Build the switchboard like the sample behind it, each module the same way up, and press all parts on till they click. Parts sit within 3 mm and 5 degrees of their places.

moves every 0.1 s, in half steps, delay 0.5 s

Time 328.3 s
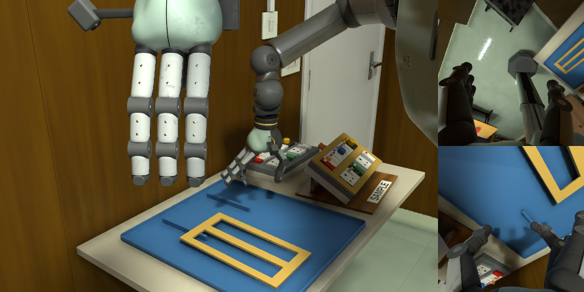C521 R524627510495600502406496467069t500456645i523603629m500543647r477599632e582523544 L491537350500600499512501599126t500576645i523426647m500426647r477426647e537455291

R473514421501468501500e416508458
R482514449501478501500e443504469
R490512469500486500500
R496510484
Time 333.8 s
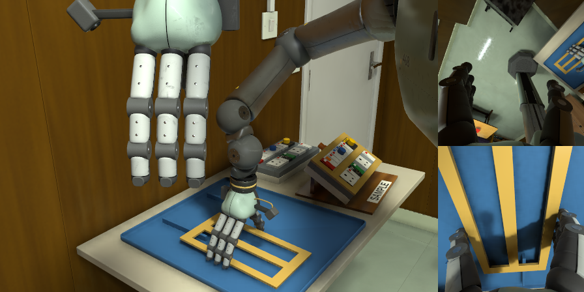C521 R510648471495600501437498423126t500415639i523583642m500582642r477583642e547543527 L491537350500600500512500599126t500576645i523426647m500426647r477426647e537455291

Ri500490504
hold
R501498499
R501486499
R501472501
R502454511500504500500
R506442527500510500500
R508446555500518500500e534458534
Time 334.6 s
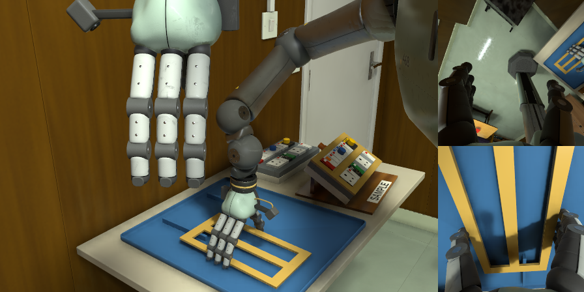C521 R510648471495600501437498423126t500417640i523583641m500583642r477583641e547543527 L491537350500600499512500599126t500576645i523426647m500426647r477426647e537455291

R512460582500524500500e551456540
R514470597499528499500
R517478600499530499500
R517482600500532500500
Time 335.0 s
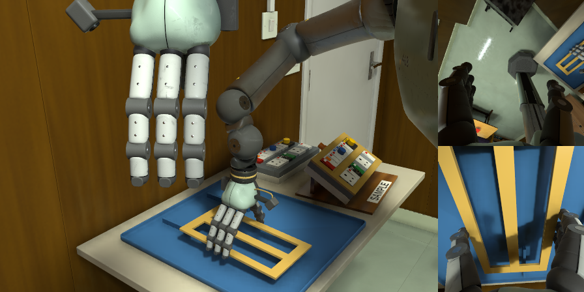C521 R510639474495600501434498425126t500417640i523583641m500583642r477583641e549539530 L491537350500600500512500599126t500576645i523426647m500426647r477426647e537455291

R520484597500532500500
R523486597499532499500
R524486598499532499500
R525488597500532500500
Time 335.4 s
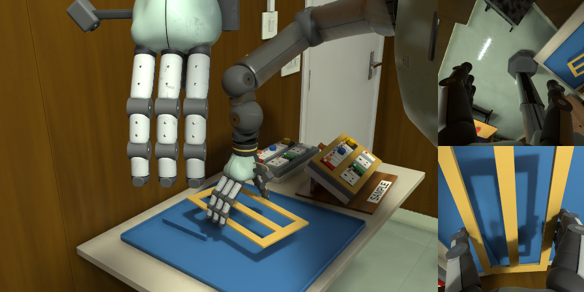C521 R513633494496600502420498440126t500417640i523583641m500583642r477583641e563530539 L491537350500600500512500599126t500576645i523426647m500426647r477426647e537455291

R527490596500534500500
R530490598500534500500
R531490594500532500500t500520508m500488505r500489505
R535492593500534500500
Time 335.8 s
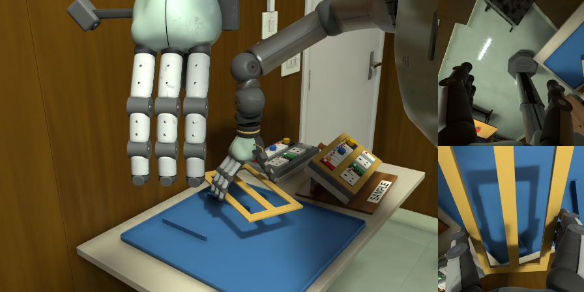C521 R517630516497600502408498462126t500417640i523583641m500583642r477583641e577524544 L491537350500600499512500599126t500576645i523426647m500426647r477426647e537455291

R536492590499534499500
R538492590499534499500
R541494590500534500500
R544494590500536500500
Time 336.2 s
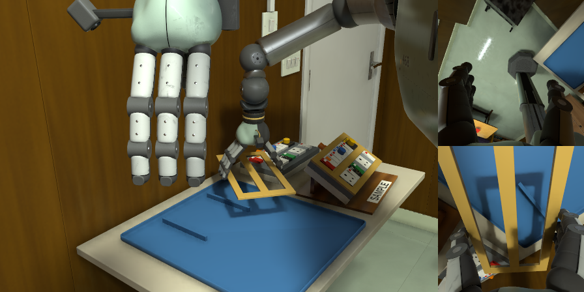C521 R523628538498600502401498486126t500417640i523583641m500583642r477583641e588520545 L491537351500600499512501599126t500576645i523426647m500426647r477426647e537455291

R544494588500536500500
R547496588500536500500
R551498586499536501500
R553498585499536501500
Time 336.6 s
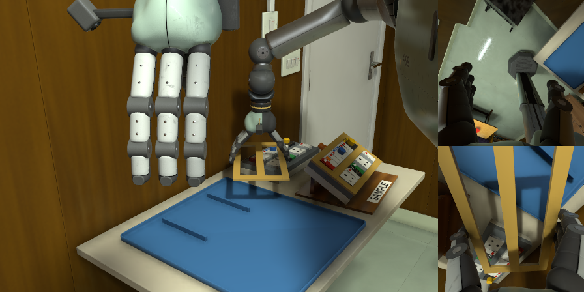C521 R531627559499600502401499513126t500417640i523583641m500583642r477583641e594518545 L491537351500600499512501599126t500576645i523426647m500426647r477426647e537455291

R553498582500534500500
R549500569500530500500
R538500552501524501500
R527502535501516501500
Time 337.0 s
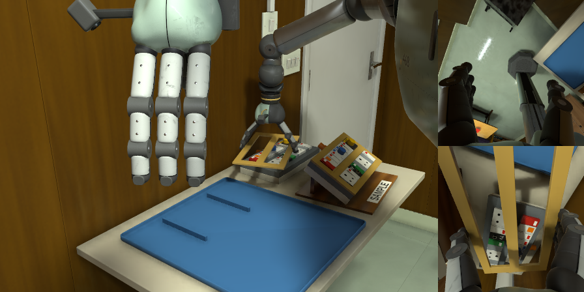C521 R541627579499600501408499540126t500417640i523583641m500583642r477583641e596517545 L491537351500600499512501599126t500576645i523426647m500426647r477426647e537455291

R518504519500510500500
R508504506
R504502502
hold
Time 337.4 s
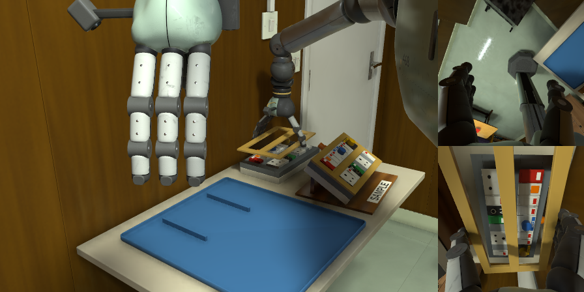C521 R551628596499600501420499560126t500417640i523583641m500583642r477583641e594519545 L491537351500600499512501599126t500576645i523426647m500426647r477426647e537455291

R502498496
hold
hold
hold
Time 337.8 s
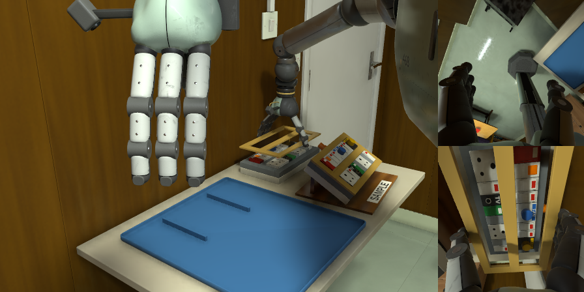C521 R553629599499600500423499563126t500417640i523583641m500583642r477583641e592520545 L491537351500600499512501599126t500576645i523426647m500426647r477426647e537455291

hold
hold
hold
hold
hold
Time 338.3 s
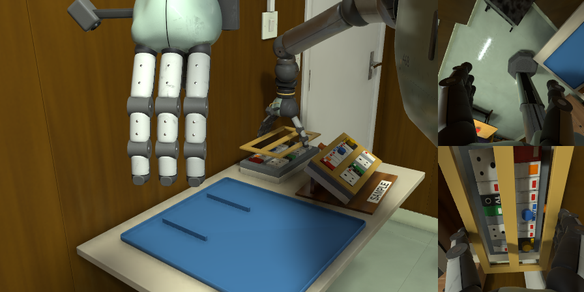C521 R553629598499600501422499563126t500417640i523583641m500583642r477583641e592520545 L491537351500600499512501599126t500576645i523426647m500426647r477426647e537455291

hold
hold
R503508497
R503520497
R501526499
R501524499500502500500
R503518497
R503512497
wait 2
